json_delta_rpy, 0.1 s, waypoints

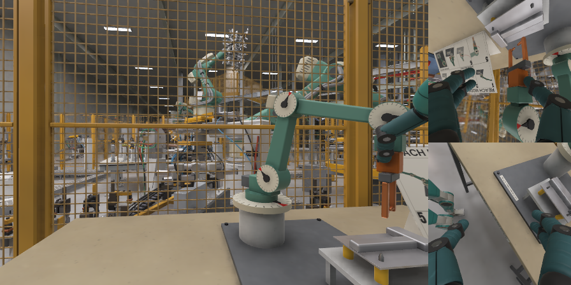R 366 -210 140, 25 60 -76, 96 -7 26, 109, tips 0 -64 145, 12 63 147, -12 63 147. L 559 -172 257, 74 -9 -67, 14 99 2, 85, tips 0 51 146, 12 -50 147, -12 -50 147. Base. Head 20 0. Camera 192 31 278, 94 34 0, 34 -94 0

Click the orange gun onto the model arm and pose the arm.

{"right": {"position": {"x": 0.2, "y": 0.4, "z": -0.1}, "rotation": {"roll": -0.5, "pitch": -0.2, "yaw": 0.0}, "thumb": {"thumb_x": 0.0, "thumb_y": 0.7, "thumb_z": 0.8}, "index": {"index_x": 0.0, "index_y": 0.2, "index_z": 0.0}, "middle": {"middle_x": 0.0, "middle_y": -0.3, "middle_z": -0.6}}, "left": {"position": {"x": -51.6, "y": 9.7, "z": 42.6}, "thumb": {"thumb_x": 0.0, "thumb_y": -0.3, "thumb_z": 0.0}, "index": {"index_x": 0.0, "index_y": -0.5, "index_z": 0.2}, "middle": {"middle_x": 0.0, "middle_y": 0.2, "middle_z": -0.1}}, "base": {"forward": 0.0, "left": -0.1, "turn_left": 0.0}, "head": {"pan": -0.8, "tilt": 0.3}}
